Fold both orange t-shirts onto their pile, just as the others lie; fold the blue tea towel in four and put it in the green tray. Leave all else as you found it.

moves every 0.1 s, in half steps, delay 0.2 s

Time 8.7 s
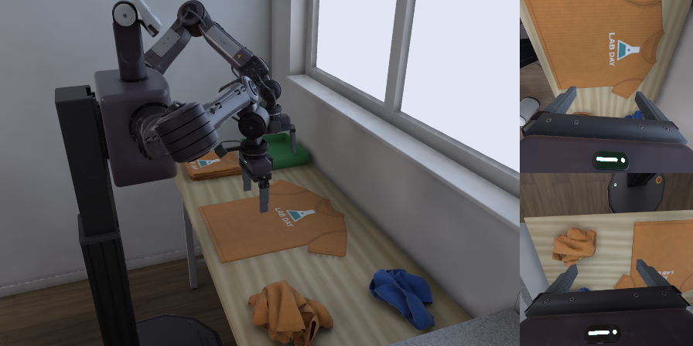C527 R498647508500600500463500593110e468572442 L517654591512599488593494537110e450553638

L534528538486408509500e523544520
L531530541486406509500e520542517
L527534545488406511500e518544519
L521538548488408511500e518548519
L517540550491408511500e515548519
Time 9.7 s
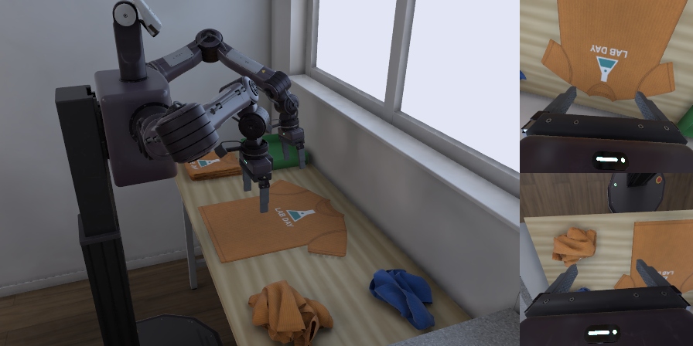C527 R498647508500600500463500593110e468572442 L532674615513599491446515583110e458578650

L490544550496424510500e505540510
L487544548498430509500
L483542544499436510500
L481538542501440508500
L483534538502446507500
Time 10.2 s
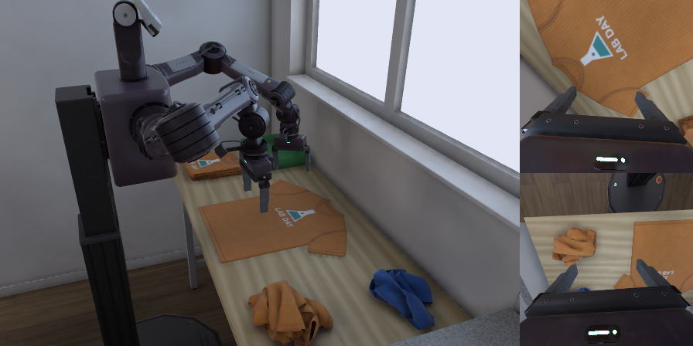C527 R498647509500600500463500593110e468572442 L530686628508600495404509526110e458588654

L481530534502454507500
L481526528502460507500e503520500
L483520525502466504500e503512497
L487516521502474504500
L490512515502480504500
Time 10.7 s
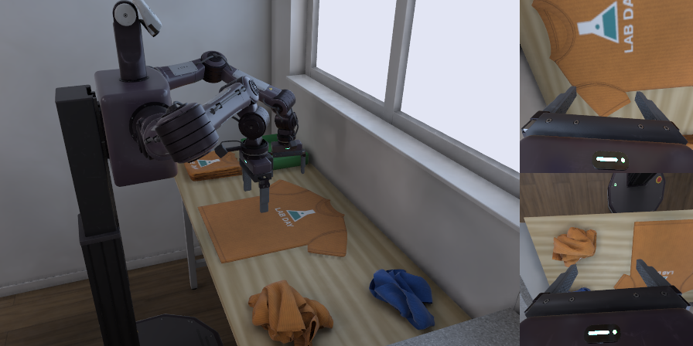C527 R498647509500600500463500593110e468572442 L526694637502600499401502483110e458594655

L492508509502486501500
L493504505500494500500
hold
hold
hold
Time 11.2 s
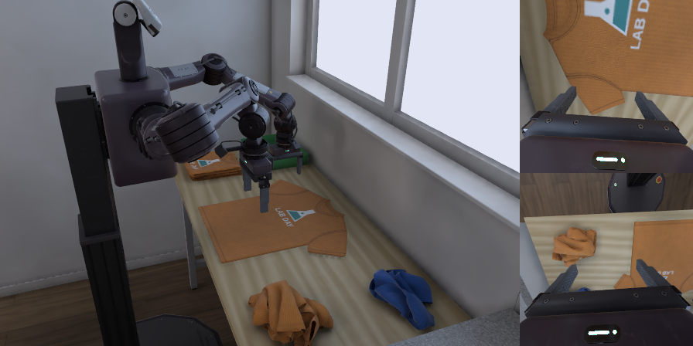C527 R498647509500600500463500593110e468572442 L524698640500600500406500466110e458596656

hold
hold
L496496502
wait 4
R499498502502500501500
R502500504504500501500
R503502505507500501500
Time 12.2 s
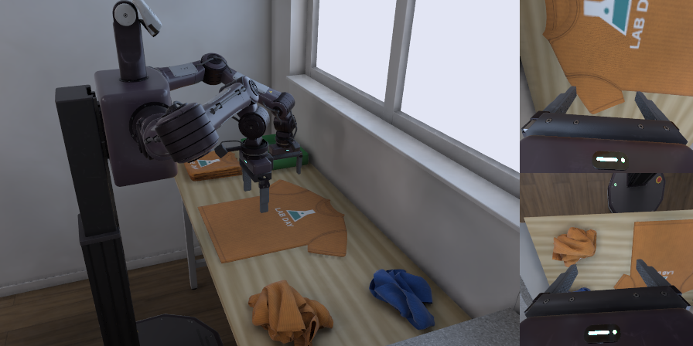C527 R498647509499600500463499593110e468572442 L524697640500600500406500467110e458596656

R508502507511500502500e498514496
R512502511513500503500e498514493
R515504513516498503500e501524493
R518508516519498503500e502532491
R521510518523496504500e504542490
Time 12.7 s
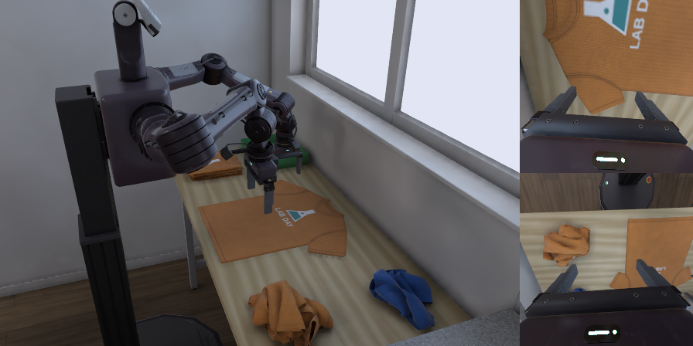C527 R501649511496599511463488592110e467578439 L524698640500600500406500467110e458596656

R521514521523494504500
R523518525526494504500
R525522530526492504500e515560498
R525526535527488503500e523566504
R522532541526486504500e526572507
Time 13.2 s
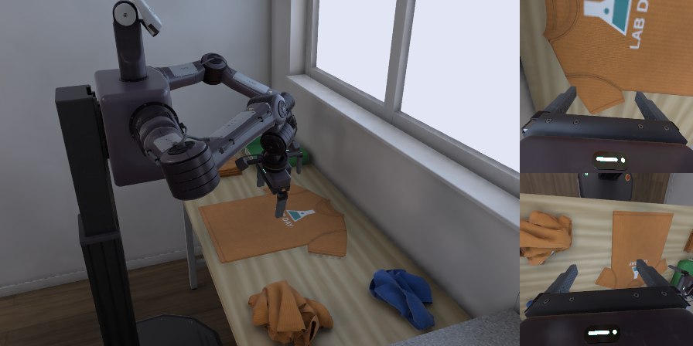C527 R509653518491594534459466584110e469592437 L524697640500600500406500467110e458596656

R523534550526484501500e534572516
R519538557524480500500e540572524
R517542563523478499500e546568532
R516544570520476499500e549562541
R512548574517472496500e557552550
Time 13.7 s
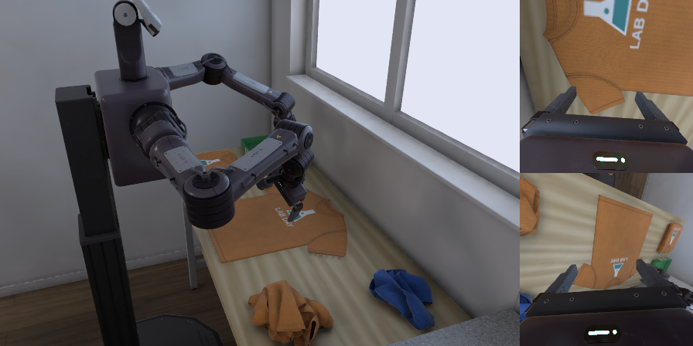C527 R516664532481583552447446565110e478609442 L524698640500600500406500467110e457596656

R506550578514470493500e559544557
R504550578511468491500e559534563
R501552575508464488500e560522568
R499552568503464487500e560514574
R501552562499464483500e559502576
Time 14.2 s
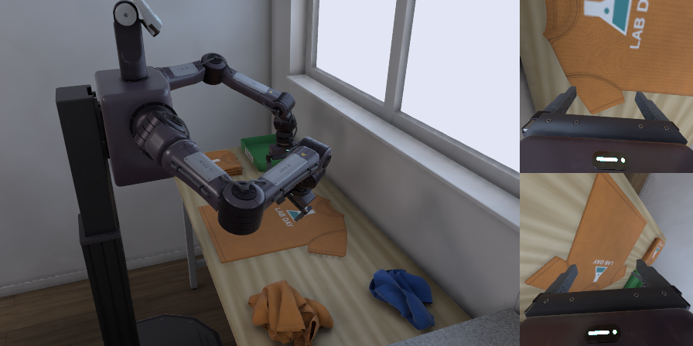C527 R518678553469578555427443539110e493620457 L524697640500600500406500467110e457596656

R503552554496462480500e555492577
R508548542493462478500e550484579
R516546533490462475500e545476579
R524540521487464475500e539470577
R532534512486466474500e533466574
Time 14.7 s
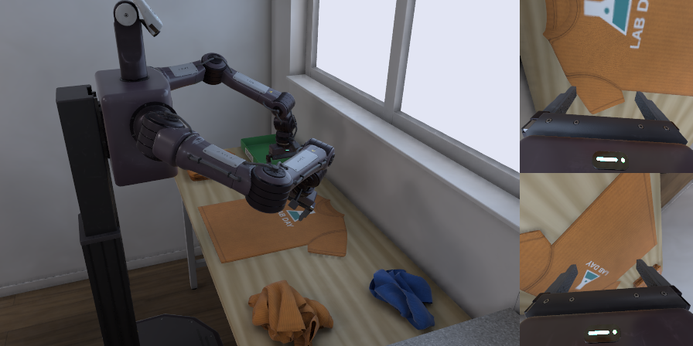C527 R521693566466586538409459510110e507617477 L524697640500600500406500467110e457596656

R541528504484468473500e527462572
R547520498484470473500e521462567
R550512491484472473500e517460560
R553504488484474475500e511464555
R553498488486478477500e507466549
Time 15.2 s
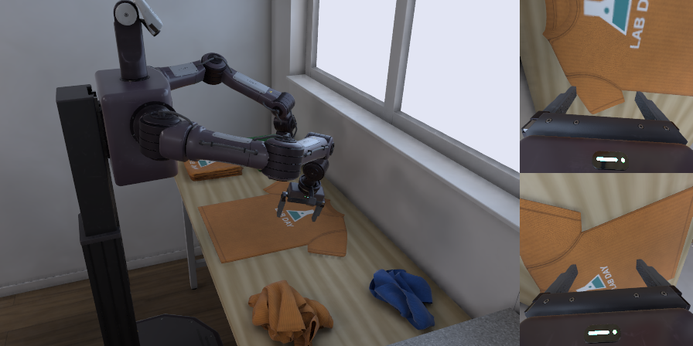C527 R533700567480597517403482485110e514606494 L524697640500600500406500467110e457595656

R549494487486480480500e506474545
R546488487487484481500e504474538
R537488488490488484500e502480528
R529490491492490488500e502484525
R517494493494494492500
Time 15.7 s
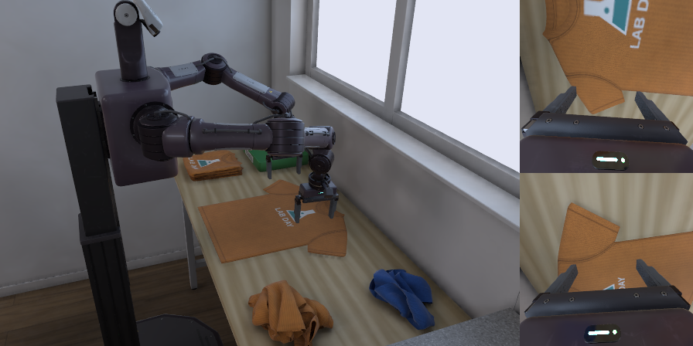C527 R547698564497600503405498469110e515598503 L524697641500600500406500467110e457595656

R508496497
hold
hold
hold
hold
R497506500e501510508 L496506499e505512494
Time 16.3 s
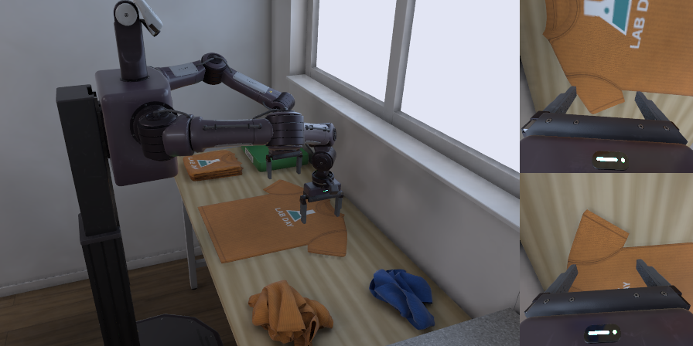C527 R550698563500600500406500467110e515597505 L524697640500600500406500467110e457596656

R497520500e499524510 L496522499e505528494
R497536500e499538510 L497538500e507542492
R498544499e499544510 L498544499e507544492
R498542499e501546508 L498542499e505544491
R498538499e499546507 L496538499e504544495
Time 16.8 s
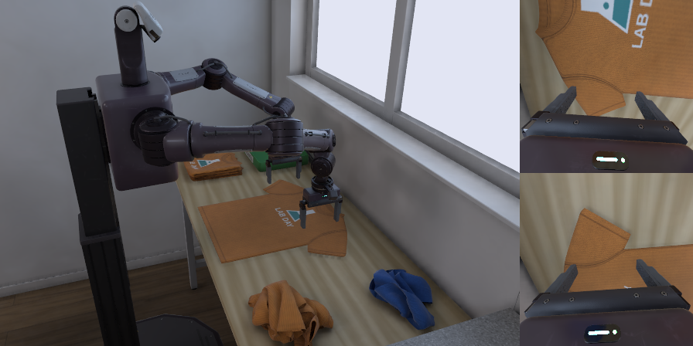C527 R550705563500600500406500467110e515604506 L524705640500600500406500467110e458603656

R497526497e500538506 L497526500e502538494
R496510499 L497510500e504520495
R497500500 Le504510495
hold
hold
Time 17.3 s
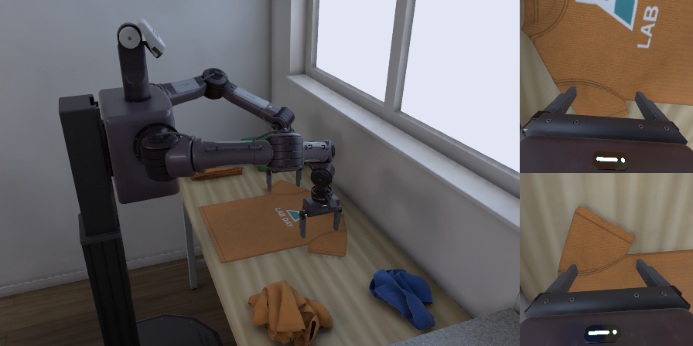C527 R550711563500600500406500467110e515610505 L524711640500600500406500467110e457609656

hold
R507500504500500500492 L509500505500500500492
R520498510500500500475 L519498512500500500475
R532500515 L529500518
R539502519500498500460 L535502520500500500460
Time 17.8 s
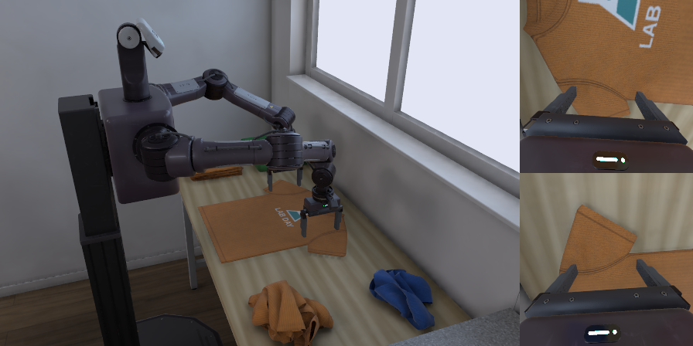C527 R552711565500600500406500467110e515611508 L526711642500600500406500467110e459610655

R539502519500498500460 L535502520500500500460
R535502518500500500460 L534502519501500498460
R532502515501500498466 L529504518501500498471
R529506512500500497474 L525506514500500500480
R526510510 L521512513
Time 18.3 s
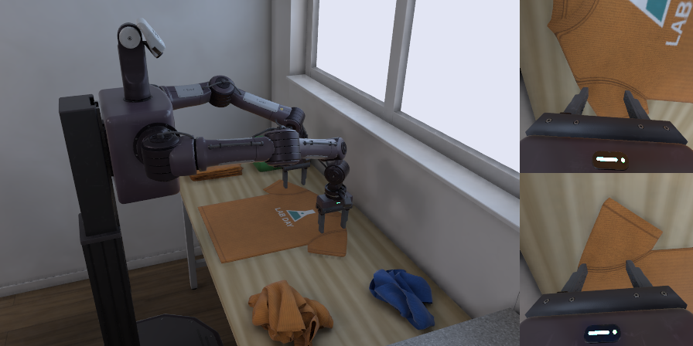C527 R562712569499600500406499466065e514614518 L535712647500600500406500467059e464614646

R522514509500500500500 L518516510
R513518506 L512518508501500498500
R507516504 L506514502
R500508500 L497506500
hold
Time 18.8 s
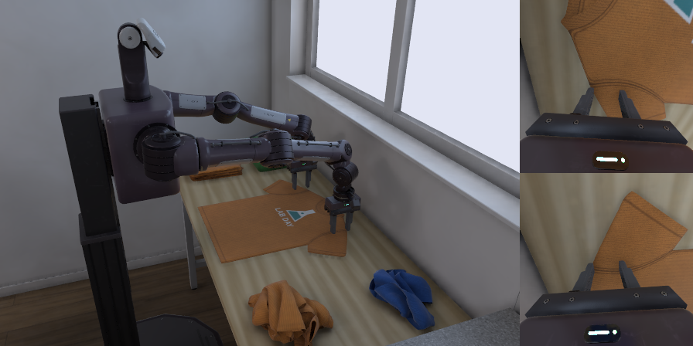C527 R569717572499600500406499466046e509622533 L542717650500600500406499467046e470626629

hold
hold
hold
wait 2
R491496492
R489496491
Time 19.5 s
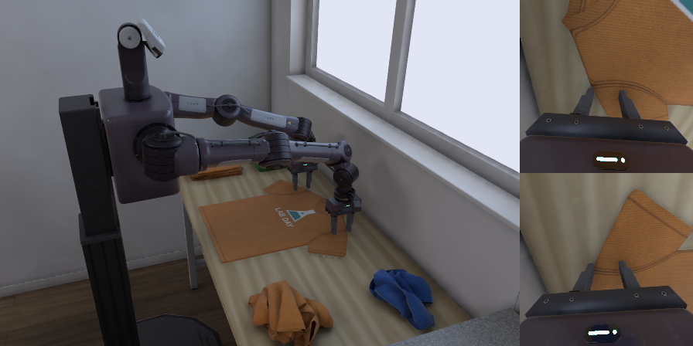C527 R570717573500600500406500466046e509622534 L542717650500600500406500467046e470626629

hold
hold
hold
R490502496 L489500498
R484508494 L481504494
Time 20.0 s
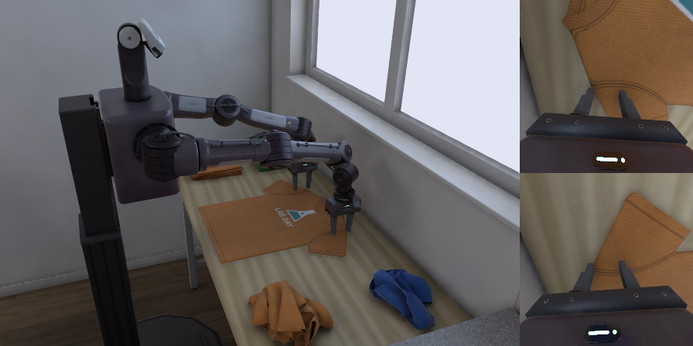C527 R569717572500600500406500466046e510621532 L542717650500600500406500467046e470626629

R483510493 L477506493
R487508494 L483506495
R493506496 L489504498
R495506496 L490504496
R494506498 L491504498
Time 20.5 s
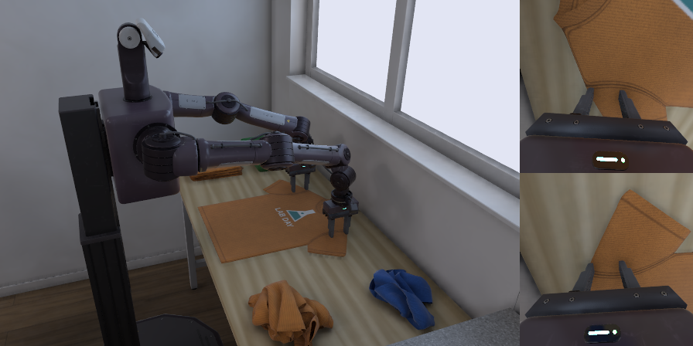C527 R567719571500600500406500466046e510621529 L540719649500600500406500467046e469625633

L491504498
hold
hold
L493506496
hold
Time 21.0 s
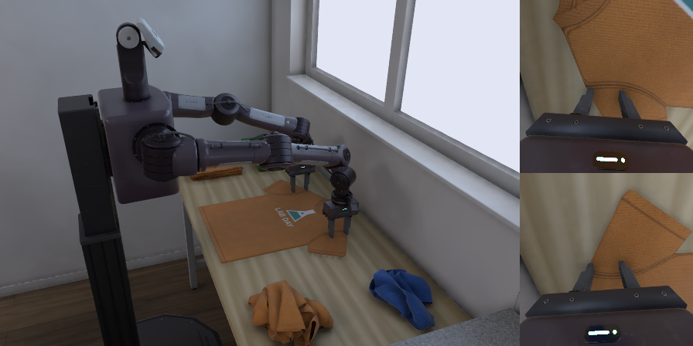C527 R567720571500600500406500466046e510622530 L540719649500600500406500466046e469626632

R494506498500500500494 L491504498500500500494
hold
hold
hold
hold
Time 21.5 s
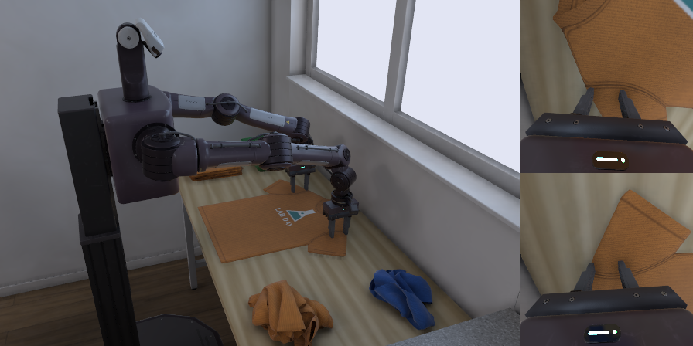C527 R567720571499600500406500466040e510622530 L540719649500600500406500466046e469626631

R495504496
R495504496500500500494 L494506498500502500494
hold
L494504498501500498500
R496506499
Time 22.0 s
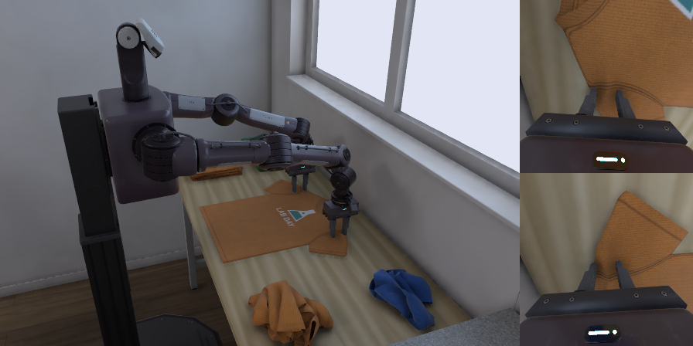C527 R567720571499600500406499466035e510622530 L540719649499600500406499467035e469626631

R496506499498500499494 L493504499500500500494
hold
R495504496
hold
R497504497501500498494 L494504498500500500494
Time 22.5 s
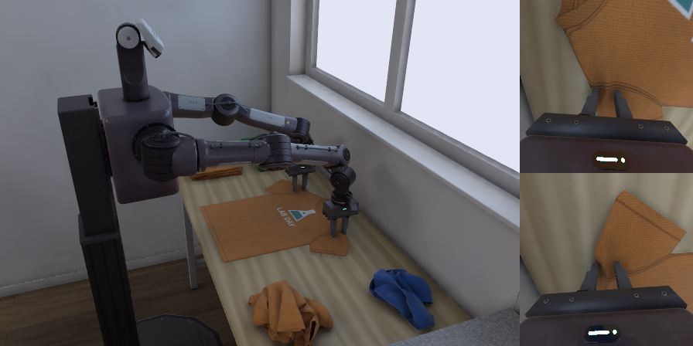C527 R567720571500600500406500466029e510622531 L540719649500600500406500467029e469626631

hold
R496504499500500500500
hold
R496504499500500500494 L493506499501500498494
hold
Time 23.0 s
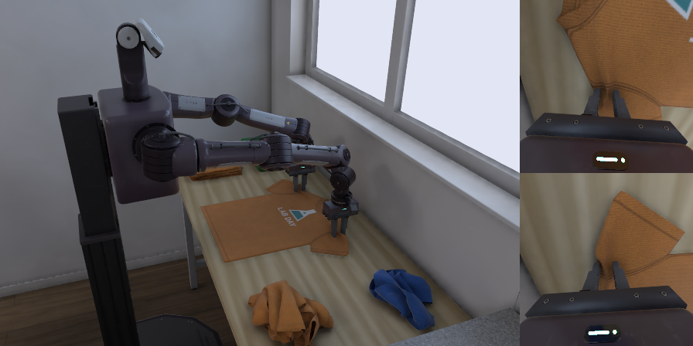C527 R567719571500600500406500466023e510622530 L540719649499600500406499467023e469626631

L491504498
R497506497
R495506496500500500494 L493506499500500500494
R495504496
hold
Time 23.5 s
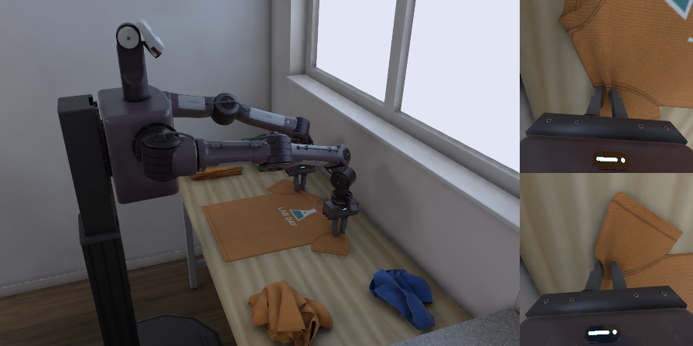C527 R567720571500600500406500466012e510622530 L540719649500600501406500467012e469626632

R496504499498500499497
R496506499498500499496 L493504499500500500496
hold
R495506496500500500497
R495504496
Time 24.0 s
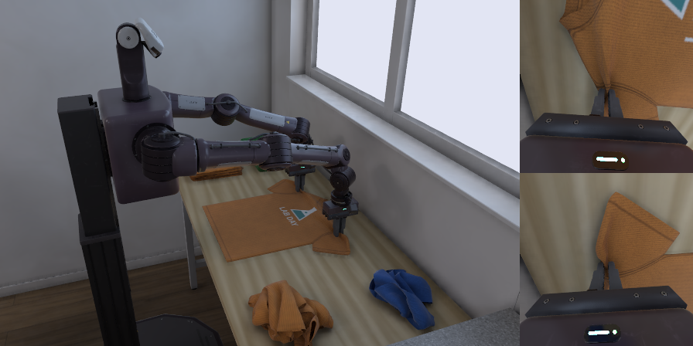C527 R567719571500600500406500467007e510622530 L540719649500600500406500467007e469626631

L494506498
hold
R497506497
R496506499500500500490 L491504498500500500495
hold
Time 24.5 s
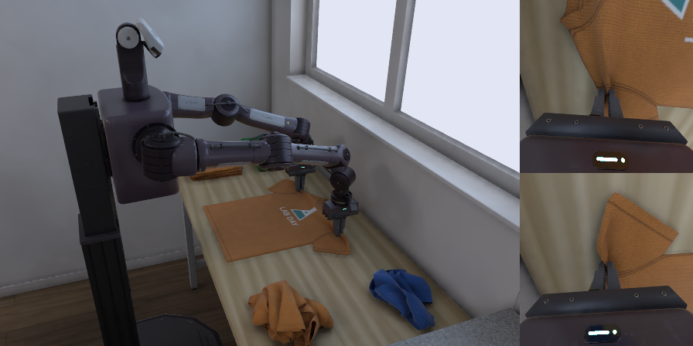C527 R567719571500600500406500467004e510622530 L540719649500600500406500467007e469626631

L493506499
hold
hold
hold
hold
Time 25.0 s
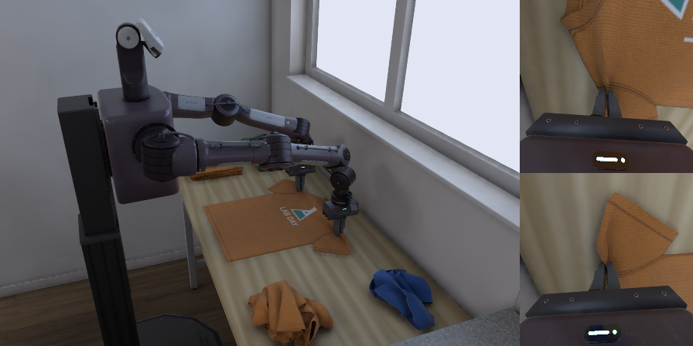C527 R567720571500600500406500467004e510622530 L540719649500600500406500467004e469626631

hold
L493504499
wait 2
R495504496
R495498496e496500507 L493496499e500498497
R495488496e495490509 L491486498e500488497
R496474499e495480512 L493474499e500478494
R494460498e496470510 L490462499e501470496
R493450496e496464507 L490450496e500462497
R493448496e496462507 L490448496e500460500
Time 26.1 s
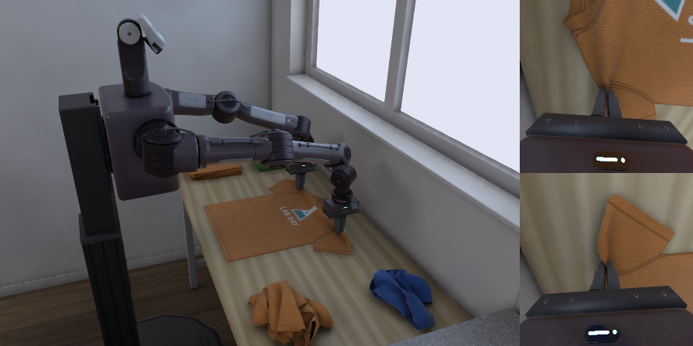C527 R568716571500600500406500467004e510616530 L541716649499600500406499467004e469620631

R494458495e495468512 L490456499e501466496
R495460496e494470513 L490458499e501468493
R494462498e494472513 L491460498e501470490
R494460498e494470513 L491460498e502470491
R493462496e495472512 L491462498e501470493
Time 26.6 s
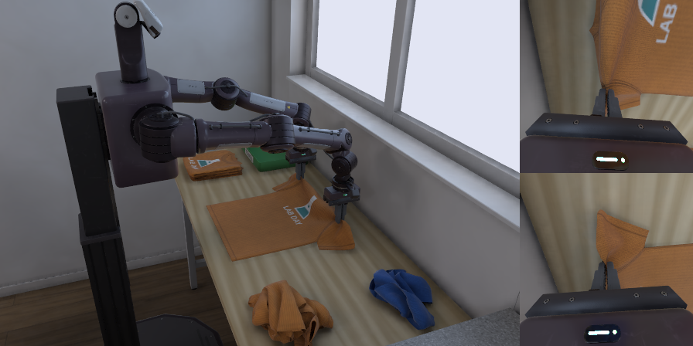C527 R567705571500600500406500467004e511607529 L540705649500600500406500467004e469611632

R493464496e494474513 L490464499e501474493
R493462496e494472513 L490460499e501472493
R495464496e492474515 L491462498e501472490
R495464496e492474515 L490462499e501474490
R493464496e494474513 L489464498e501474493
